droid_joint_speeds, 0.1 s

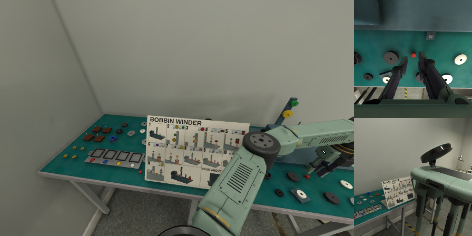R joints 30 93 81 50 93 99 -81, 616 -552 61, 0 0 -100, 2 -100 0, 26. Torso joints 609. Base. Camera 243 12 555, 80 11 -58, 14 -99 0

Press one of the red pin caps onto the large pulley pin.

[0.00, 0.00, 0.00, 0.00, 0.00, 0.00, 0.00, 0.78, 0.000, 0.000, 0.000, 0.00]
